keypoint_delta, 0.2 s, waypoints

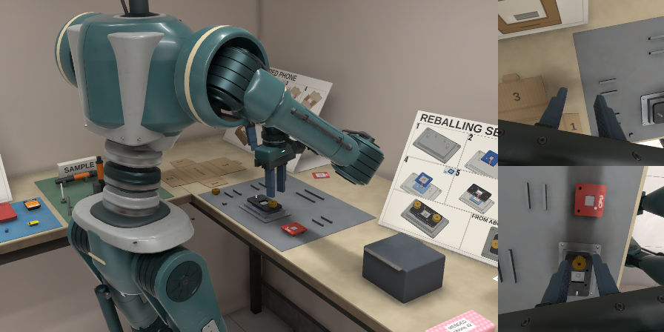R 57 558 1299, 1 100 -2, -63 -1 -78, 33. L 1 526 1573, 14 99 2, 18 -1 -98, 40. Base. Camera 638, -1 35 93, 100 2 0

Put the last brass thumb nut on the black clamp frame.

R514484471499500502513499493 L474504531495501504478501500
